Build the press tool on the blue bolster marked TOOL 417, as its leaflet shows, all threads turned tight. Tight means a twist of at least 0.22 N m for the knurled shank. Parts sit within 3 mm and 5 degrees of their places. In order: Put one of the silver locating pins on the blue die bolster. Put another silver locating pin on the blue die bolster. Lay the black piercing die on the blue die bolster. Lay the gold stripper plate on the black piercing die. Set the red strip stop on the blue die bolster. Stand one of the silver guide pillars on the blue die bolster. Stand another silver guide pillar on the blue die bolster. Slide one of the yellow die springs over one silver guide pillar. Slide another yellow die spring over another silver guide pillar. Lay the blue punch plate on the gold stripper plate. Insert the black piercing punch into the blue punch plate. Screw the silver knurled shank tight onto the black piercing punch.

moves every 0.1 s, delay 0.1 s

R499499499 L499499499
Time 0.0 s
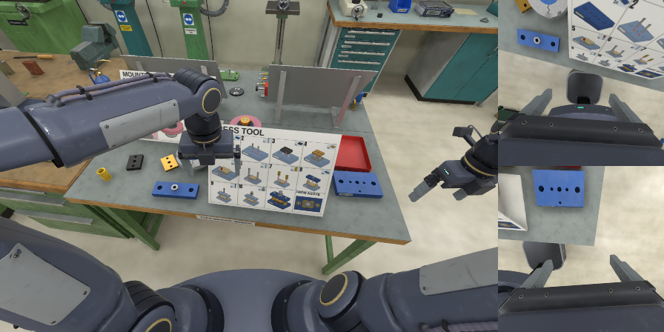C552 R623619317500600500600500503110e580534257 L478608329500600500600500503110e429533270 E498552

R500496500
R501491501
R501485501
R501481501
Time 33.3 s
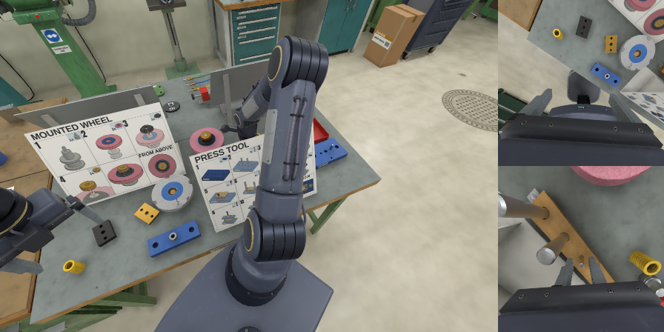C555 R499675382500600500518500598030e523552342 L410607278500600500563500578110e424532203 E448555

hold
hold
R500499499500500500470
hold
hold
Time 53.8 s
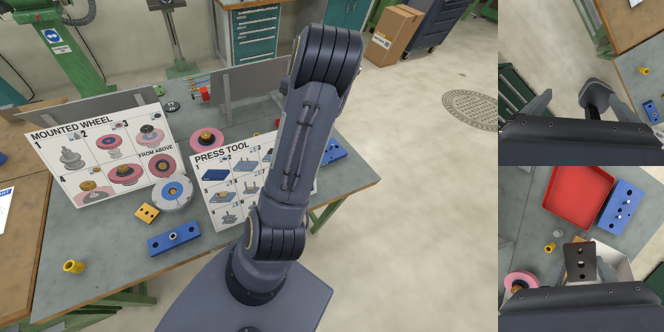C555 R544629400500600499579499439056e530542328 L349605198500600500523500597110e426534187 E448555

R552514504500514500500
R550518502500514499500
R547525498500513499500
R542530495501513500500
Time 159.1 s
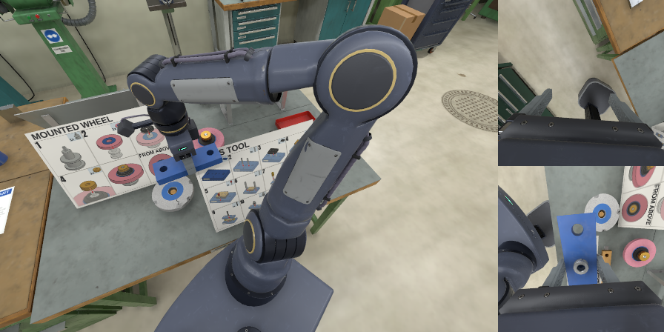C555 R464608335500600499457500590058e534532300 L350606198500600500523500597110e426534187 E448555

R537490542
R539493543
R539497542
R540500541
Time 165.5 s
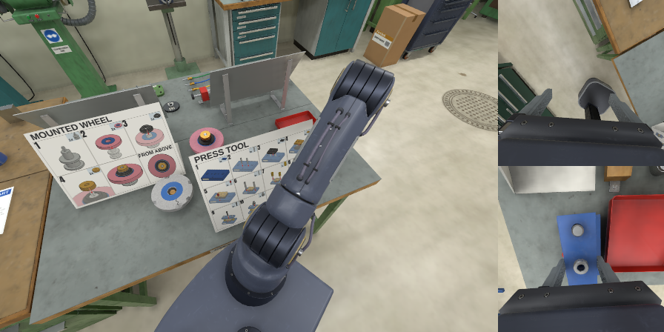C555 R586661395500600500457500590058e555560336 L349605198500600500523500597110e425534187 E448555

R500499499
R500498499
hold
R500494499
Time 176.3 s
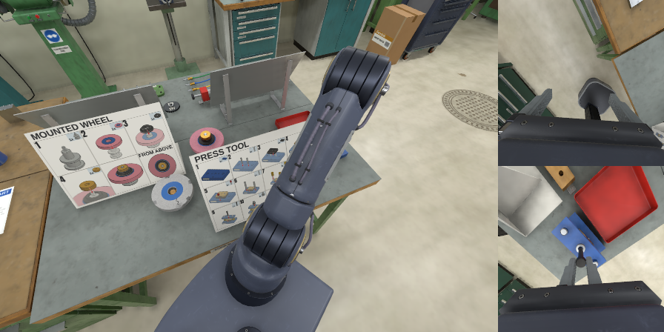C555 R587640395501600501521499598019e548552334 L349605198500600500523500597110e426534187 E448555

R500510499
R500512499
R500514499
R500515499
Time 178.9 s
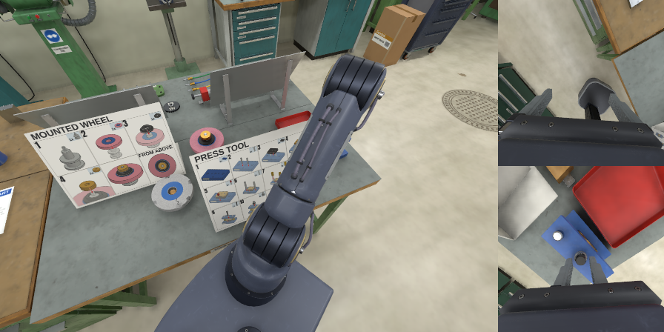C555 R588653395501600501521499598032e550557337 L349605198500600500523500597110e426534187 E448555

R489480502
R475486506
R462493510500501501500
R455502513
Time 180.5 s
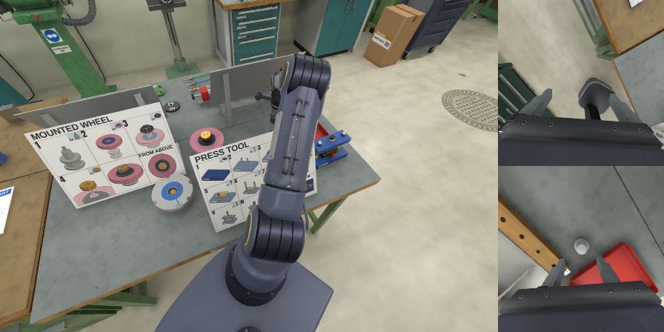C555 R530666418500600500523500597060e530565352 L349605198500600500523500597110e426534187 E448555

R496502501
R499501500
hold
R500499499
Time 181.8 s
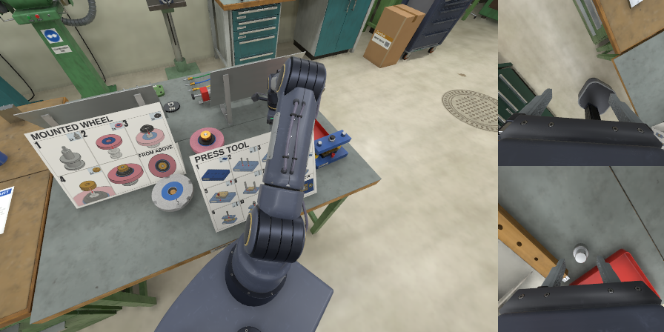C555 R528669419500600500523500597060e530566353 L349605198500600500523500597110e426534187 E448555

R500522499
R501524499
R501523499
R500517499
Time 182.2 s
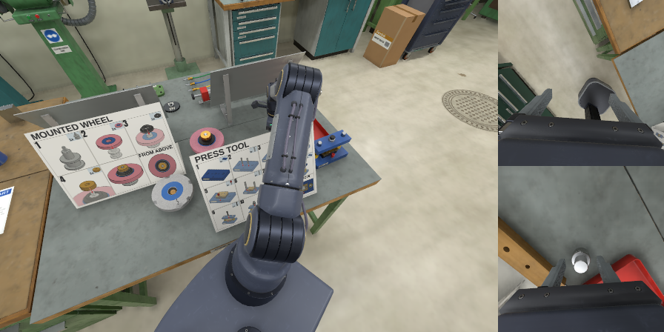C555 R528678419500600500523500597060e530571356 L349605198500600500523500597110e426534187 E448555

R500510499
R500504499
hold
R500499499
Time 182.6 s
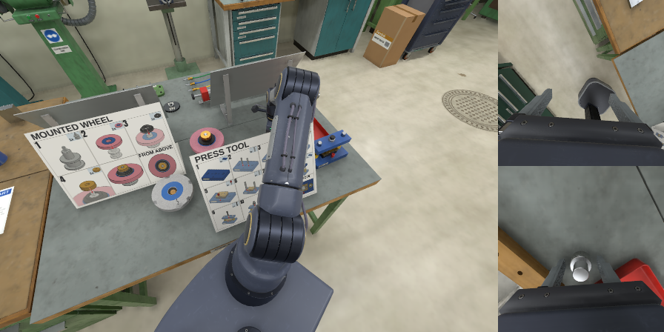C555 R528682419500600500523500597060e530574358 L349605198500600500523500597110e426534187 E448555

R500499499500500500460
R500499499500500500460
R500499499500500500460
R500499500500500500460
R501499500500500500461
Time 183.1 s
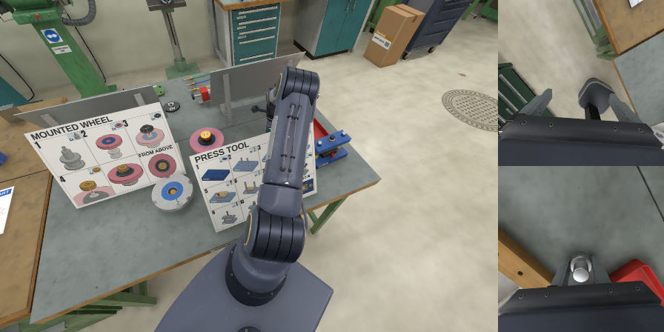C555 R528682419500600500523501597038e530575358 L349605198500600500523500597110e426534187 E448555

hold
hold
R500499499
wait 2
R500493499
R501486499
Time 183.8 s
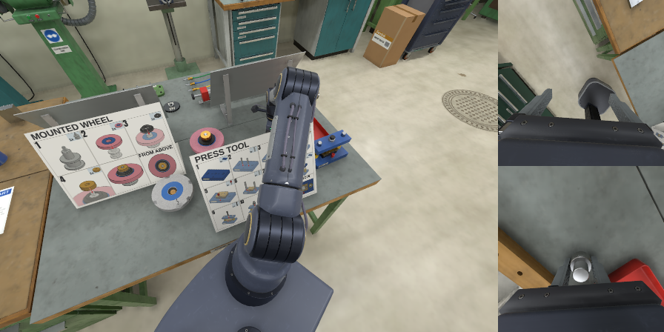C555 R528682419500600500523501597038e530575358 L349605198500600500523500597110e426534187 E448555

R505479498
R510473496
R521467494
R532464492
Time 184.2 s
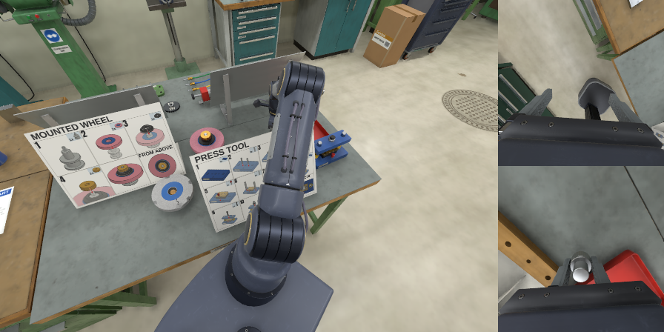C555 R532671418500600500523500597038e532568354 L349605198500600500523500597110e426534187 E448555

R540466489
R542470486500499500500
R544473484
R545476483
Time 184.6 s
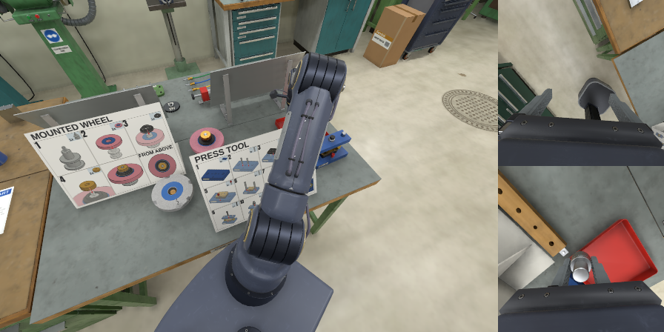C555 R550658413500600500522500598038e539560346 L349605198500600500523500597110e426534187 E448555

R546479482
R546482480500499500500
R546486478
R544490477
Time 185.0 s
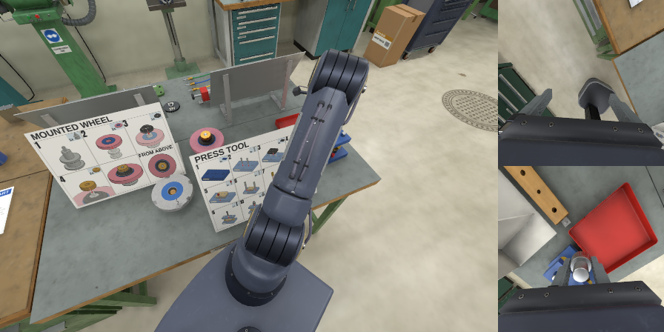C555 R567652406499600500521500598038e543557341 L349605198500600500523500597110e426534187 E448555

R540494478
R533497482
R524500487
R516501491
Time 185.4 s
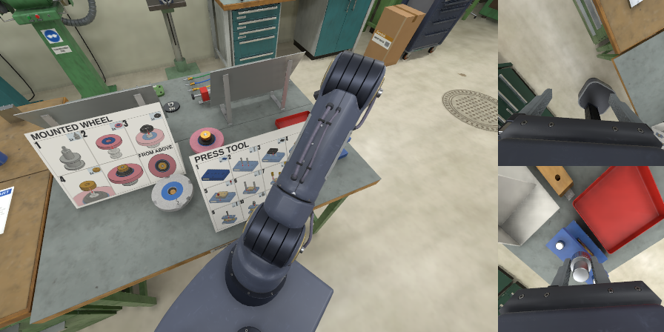C555 R583650397499600500521500598038e549556337 L349605198500600500523500597110e426534187 E448555

R510501494
R505500496
R503499498
hold
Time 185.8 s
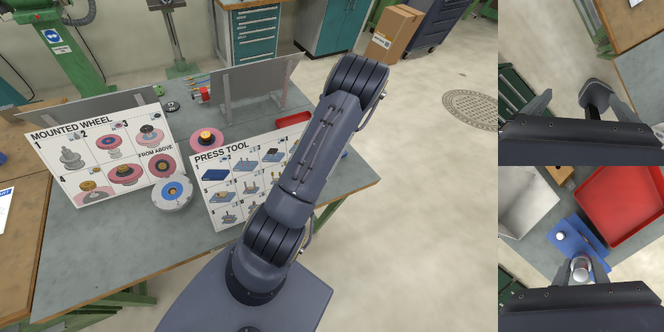C555 R587651395500600500521500598038e550556336 L349605198500600500523500597110e426534187 E448555

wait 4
R499498498
hold
hold
R500499499
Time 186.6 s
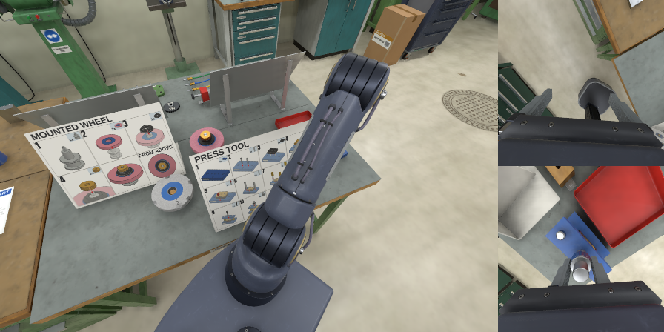C555 R587651395500600500521500598038e550556336 L349605198500600500523500597110e426534187 E448555

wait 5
R500499499
R500500499
R500502499
R500503499
R500504499
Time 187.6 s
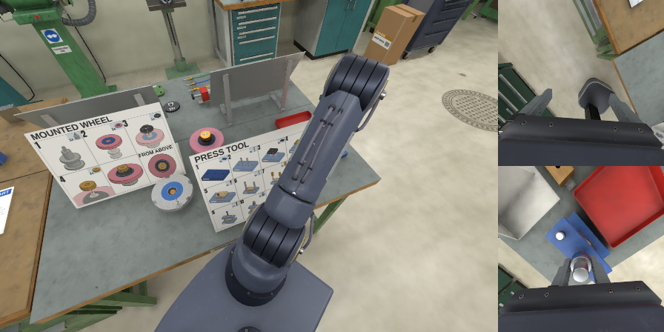C555 R587652395500600500521500598038e551557337 L349605198500600500523500597110e426534187 E448555

R500504499
R500504499
R500504499
R500504499
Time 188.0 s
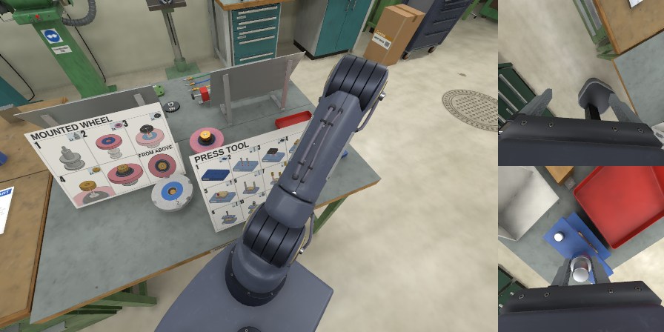C555 R587654395500600500521500598038e551558337 L349605198500600500523500597110e426534187 E448555

R500503498
R500502498
R500502499
R500502499
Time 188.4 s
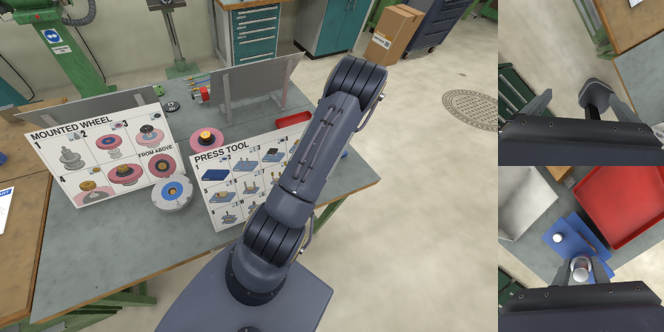C555 R587656395500600500521500598038e551558338 L349605198500600500523500597110e426534187 E448555

R500499499
hold
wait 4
R500499499500507500500
R500499499500516500500
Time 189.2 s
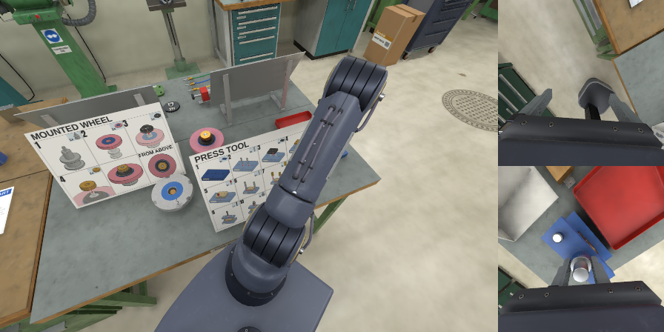C555 R587656395500600500522500597038e551558338 L349605198500600500523500597110e426534187 E448555

R500499499500526500500
R500499499500535500500
R500499499500543500500
R499499499500549500500
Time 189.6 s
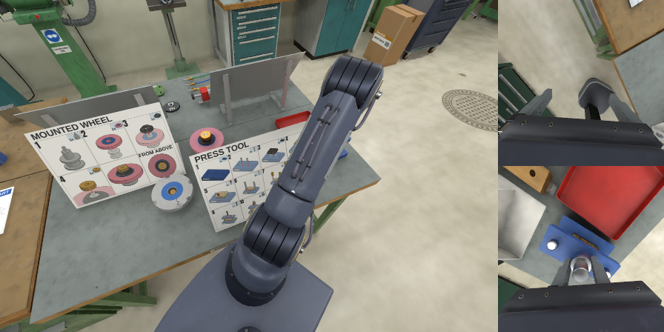C555 R587656395500600500555500584038e550558339 L349605198500600500523500597110e426534187 E448555

R499499499500552500500
R500499499500553500500
R500499499500552500500
R500499499500552500500
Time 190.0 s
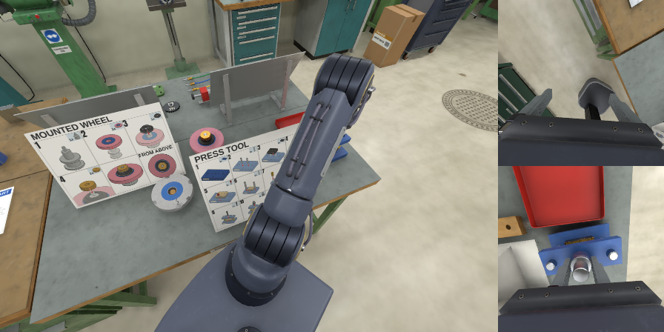C555 R587656395500600500597500524038e546558341 L349605198500600500523500597110e426534187 E448555

R500499500500551500500
R500499500500552500500
R500499500500553500500
R500499500500553500500
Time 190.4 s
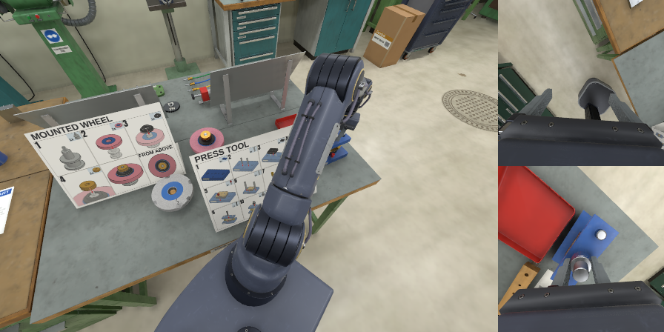C555 R587656395500600500586500449038e543559343 L349605198500600500523500597110e426534187 E448555

R500499500500552500500
R500499500500551500500
R500499500500551500500
R500499499500552500500
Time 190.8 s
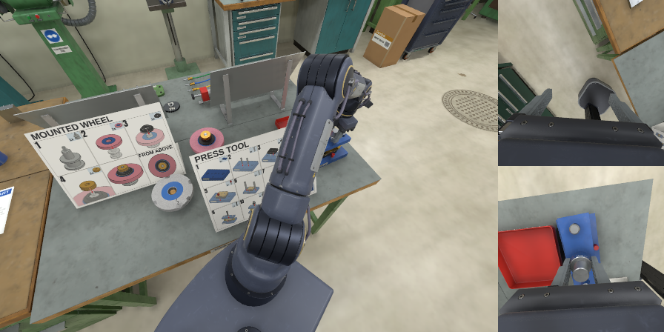C555 R587656395500600500516500401038e538560346 L349605198500600500523500597110e426534187 E448555

R501499499500553500500
R501499499500553500500
R501499499500553500500
R501499499500553500500
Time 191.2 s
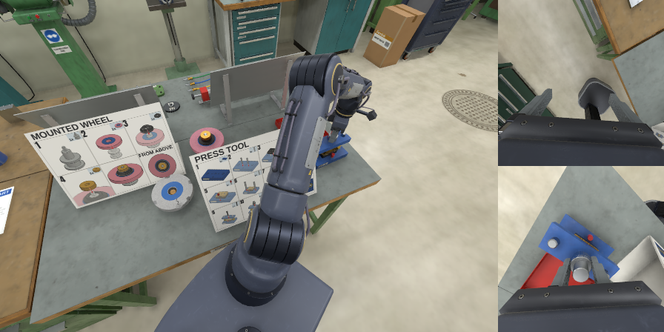C555 R587656395500600500442500419038e534562349 L349605198500600500523500597110e426534187 E448555

R501499499500552500500
R501499499500552500500
R500499499499552500500
R500499499499551500500
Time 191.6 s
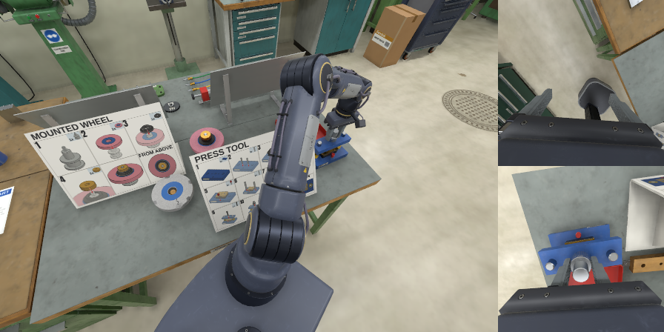C555 R587656395500600500403500474038e531564351 L349605198500600500523500597110e426534187 E448555

R500499499500552500500
R500499499500549500500
R500499499500530500500
R500499499500511500500
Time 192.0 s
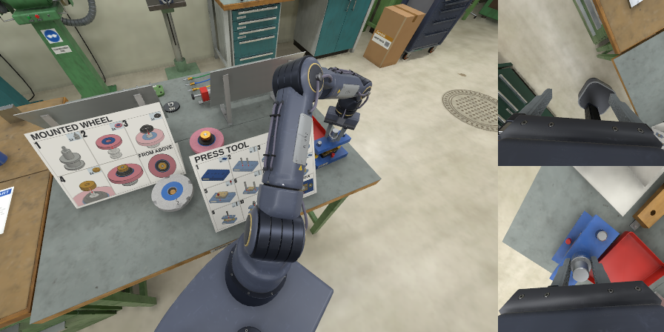C555 R587656395500600499415500552038e528567354 L349605198500600500523500597110e426534187 E448555

hold
hold
R500500499500500500510
hold
hold
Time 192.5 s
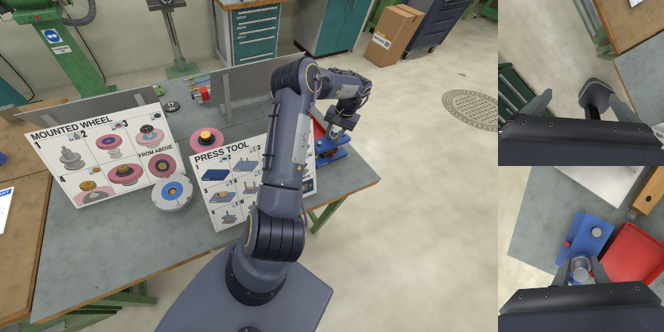C555 R587656395500600499417500556038e528567355 L349605198500600500523500597110e426534187 E448555

hold
R501499498500496500500
R501499498500477500500
R501499499500457500500
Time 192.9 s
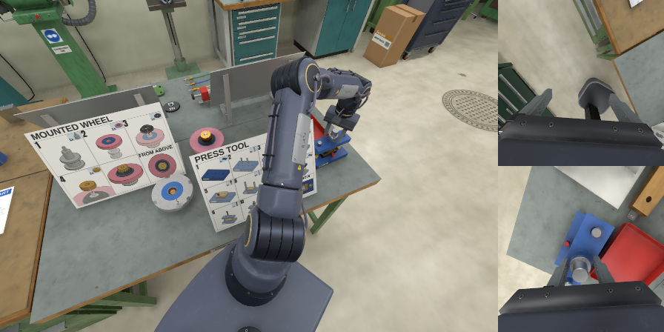C555 R587656395500600499416500554048e528567355 L349605198500600500523500597110e426534187 E448555

R501499499500447500500
R500499499501446500500
R500499499501446500500
R500499499500445500500
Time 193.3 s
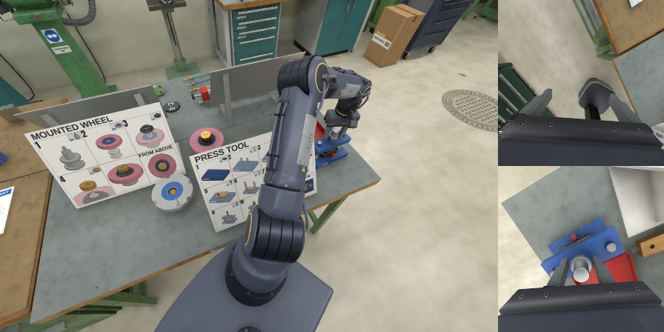C555 R587657395500600500403500476048e532564351 L349605198500600500523500597110e426534187 E448555

R501499499500444500500
R500499499500446500500
R500499499500445500500
R500499499500445500500
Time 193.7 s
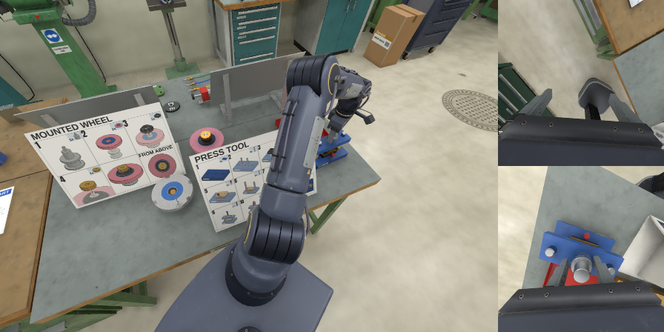C555 R587656395501600500443501418048e535562349 L349605198500600500523500597110e426534187 E448555

R501499499500445500500
R501499499500445500500
R500499499500445500500
R500499499500445500500
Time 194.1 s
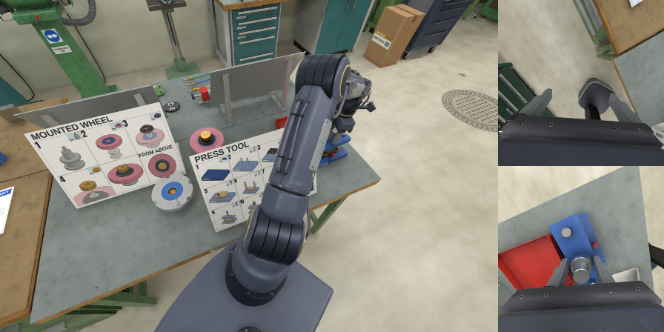C555 R587656395501600500521500402048e539560346 L349605198500600500523500597110e426534187 E448555

R500499499500445500500
R500499499500446500500
R500499499500446500500
R500499499500445500500
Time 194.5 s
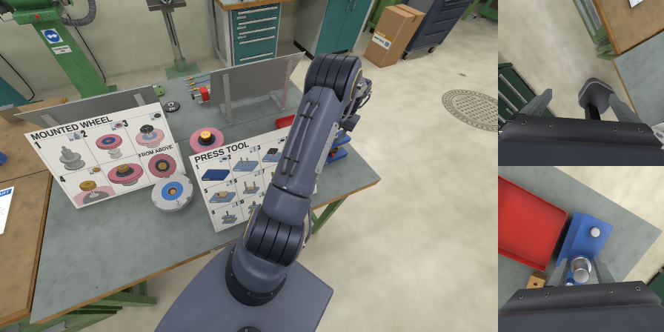C555 R587656396500600501586500449048e543559343 L349605198500600500523500597110e426534187 E448555

R500499499500445500500
R500499499500446500500
R501499499500445500500
R501499499500445500500
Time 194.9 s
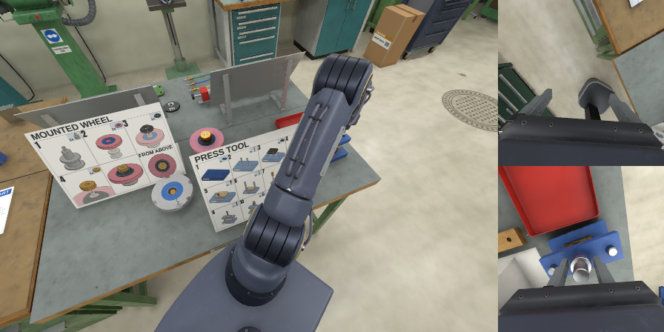C555 R587656396500600500596500527048e547559341 L349605198500600500523500597110e426534187 E448555

R500500499500446500500
R500499499500445500500
R500499499500446500500
R500499499500445500500
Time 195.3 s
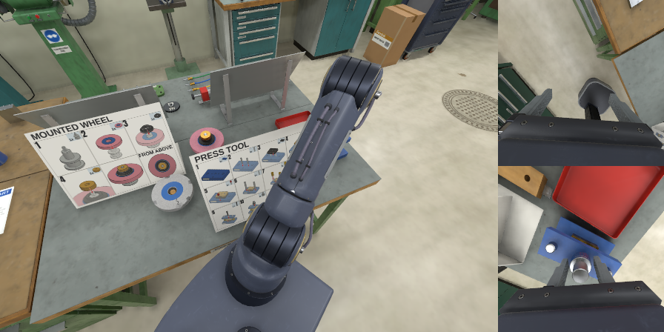C555 R587656396499600500546501589048e550559339 L349605198500600500523500597110e426534187 E448555

R500500499500445500500
R500500499500450500500
R500499498500467500500
hold
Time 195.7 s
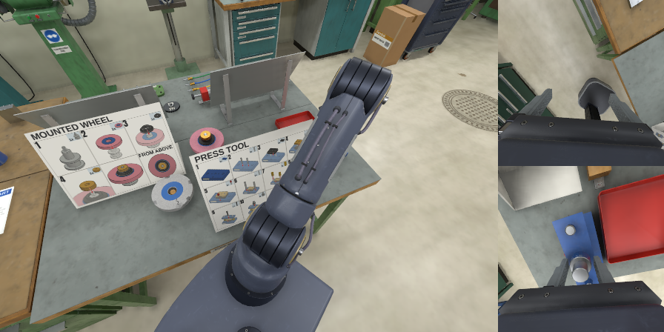C555 R587656396500600499463501593048e554559336 L349605198500600500523500597110e426534187 E448555

R500499499
R500499500501500500460
R500499500501500500460
R500499499500500500460
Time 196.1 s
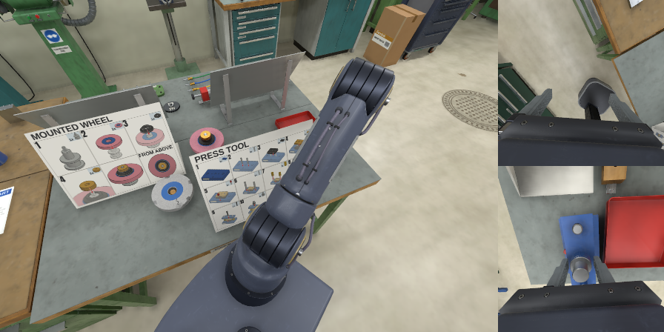C555 R587656395500600500458500591048e554559336 L349605198500600500523500597110e426534187 E448555

hold
hold
R500500499500500500463
R500500499500504500500
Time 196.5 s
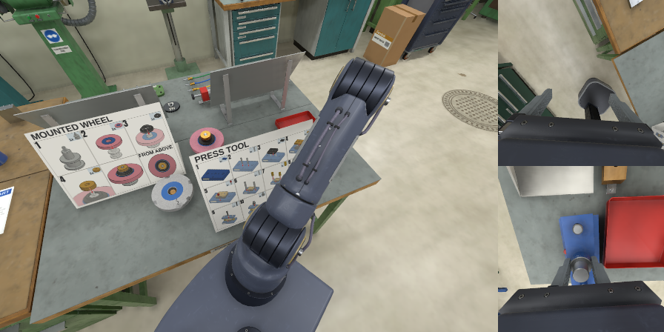C555 R587656395500600499458500591038e554559336 L349605198500600500523500597110e426534187 E448555

R500500499500523500500
R500500499500543500500
R500500499500553500500
R500500500500554500500
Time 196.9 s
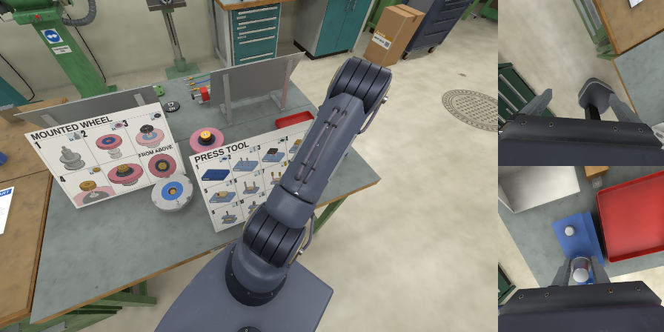C555 R587656395500600500490500600038e552559337 L349605198500600500523500597110e426534187 E448555

R500500500500555500500
R500500500500555500500
R500500500500556500500
R500500500500555500500
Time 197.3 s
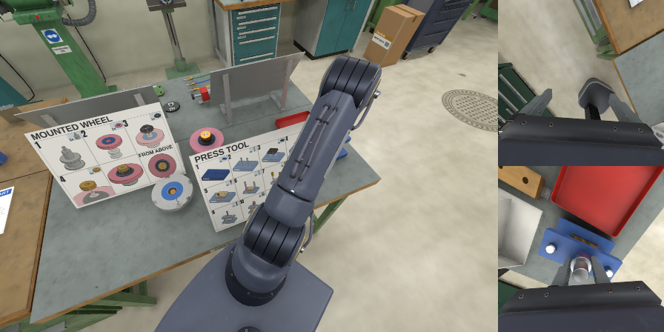C555 R587656395500600500566501575038e549559340 L349605198500600500523500597110e426534187 E448555

R500500500500554500500
R500500500500554500500
R501500500500555500500
R501500500500554500500
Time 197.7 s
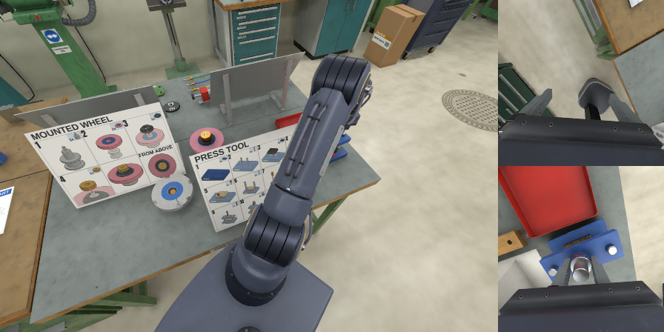C555 R587656395500600500600500493038e544559343 L349605198500600500523500597110e426534187 E448555

R501500500500555500500
R501500500500555500500
R501500500500554500500
R501500500500554500500
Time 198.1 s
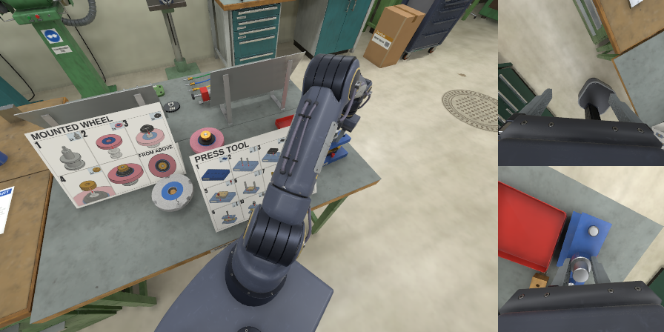C555 R587656395500600500563500422038e541560345 L349605198500600500523500597110e426534187 E448555

R501500500500555500500
R501500500500555500500
R501500499500555500500
R501500499500555500500
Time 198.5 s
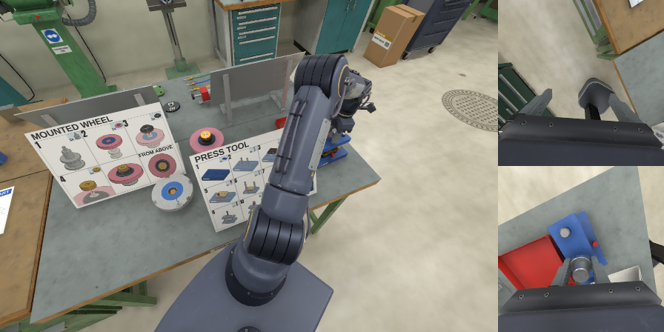C555 R587657395500600500497500400038e538561347 L349605198500600500523500597110e426534187 E448555

R501500499500555500500
R501500499499555500500
R501500499499556500500
R501500499500554500500
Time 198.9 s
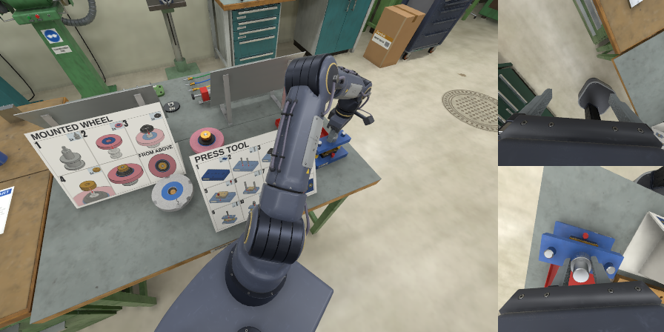C555 R587657395500600500424500435038e534563350 L349605198500600500523500597110e426534187 E448555

R501500499500555500500
R501500499500555500500
R500500499500554500500
R500500499500550500500
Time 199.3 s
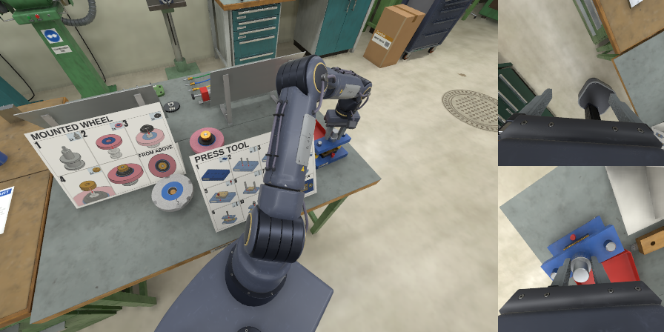C555 R587657395500600500401500511038e530566353 L349605198500600500523500597110e426534187 E448555

R500500499500532500500
R501500499500512500500
hold
hold
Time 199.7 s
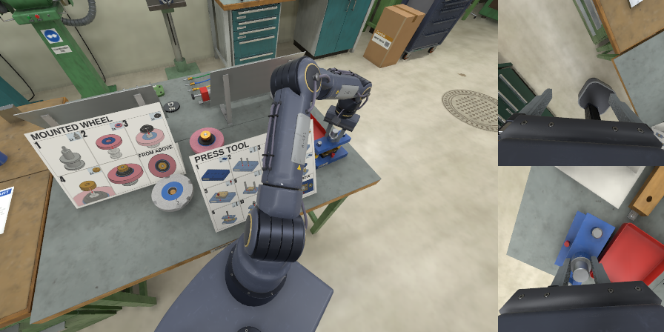C555 R587657395500600500417500556038e527568355 L349605198500600500523500597110e426534187 E448555

R500500499500500500510
hold
hold
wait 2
R501499499
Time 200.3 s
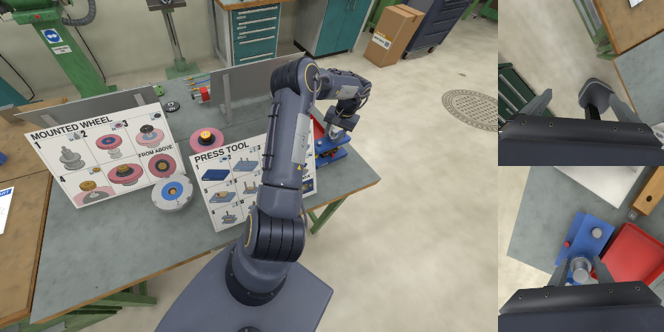C555 R587657395500600500417500556048e527568355 L349605198500600500523500597110e426534187 E448555

R501499499500496500500
R501499499500478500500
R501499499500458500500
R500499499500449500500
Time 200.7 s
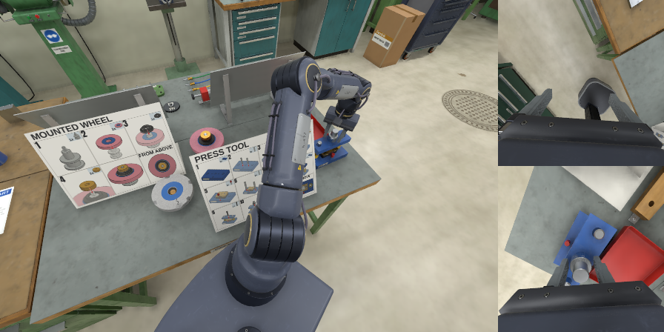C555 R587657395500600500407500536048e529566354 L349605198500600500523500597110e426534187 E448555

R500499499500447500500
R500498499500446500500
R500499499500446500500
R501499499500448500500
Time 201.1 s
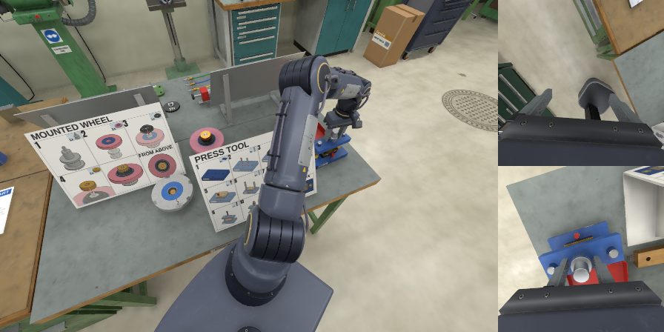C555 R587657396501600500409500458048e533563351 L349605198500600500523500597110e426534187 E448555

R501499499500447500500
R500499499500447500500
R500499499500447500500
R500499499500448500500
